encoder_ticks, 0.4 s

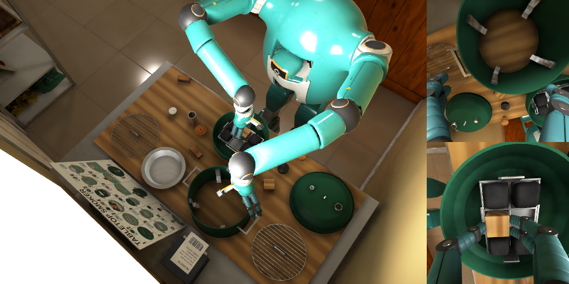R joints 118 36 -99 101 107 -65 80, 407 17 949, 0 3 -100, 100 5 1, 35, tips 0 -27 145, 12 26 146, -12 25 146. L joints 117 40 -108 49 -57 85 -83, 617 184 1043, -1 1 -100, -33 -94 -1, 126, tips 0 88 137, 12 -87 138, -12 -87 139. Torso joints 472. Base. Camera 863 375 2087, -27 -33 -90, -68 73 -6
3387,2452,919,3196,3270,1311,2957,35,0,-27,145,12,26,146,-12,25,146,3380,2509,821,2607,1405,3011,1107,126,0,88,137,12,-87,138,-12,-87,139,472,0,0,2048

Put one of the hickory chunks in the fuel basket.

3384,2449,916,3196,3264,1316,2960,42,0,-31,145,12,30,146,-12,29,146,3380,2508,821,2607,1405,3012,1106,126,0,88,137,12,-87,139,-12,-87,139,472,0,0,2048
